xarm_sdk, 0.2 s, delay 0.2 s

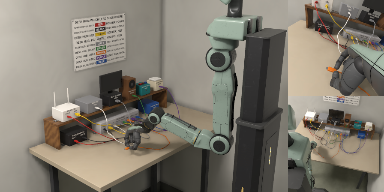R 527 97 820, 13 29 -95, 91 -42 0, 0, tips 23 43 128, 26 68 131, 8 54 75, -14 51 67. Base. Camera -680 1600 1760, 56 -76 -32, -80 -59 0
arm.set_servo_cartesian([526.7, 97.0, 820.3, -179.8, -18.4, 65.3])
arm.set_gripper_position(0)
arm.move_thumb(22.8, 42.6, 128.0)
arm.move_index(25.9, 68.3, 130.8)
arm.move_middle(8.3, 54.0, 75.5)
arm.move_ring(-13.6, 51.4, 66.8)
base.move(0.0, 0.0, 0.0)

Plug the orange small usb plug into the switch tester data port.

arm.set_servo_cartesian([530.8, 28.9, 846.0, -179.5, -18.3, 47.8])
arm.set_gripper_position(3)
arm.move_thumb(25.9, 63.5, 116.1)
arm.move_index(29.1, 47.9, 116.8)
arm.move_middle(8.3, 54.1, 75.5)
arm.move_ring(-13.6, 51.1, 67.2)
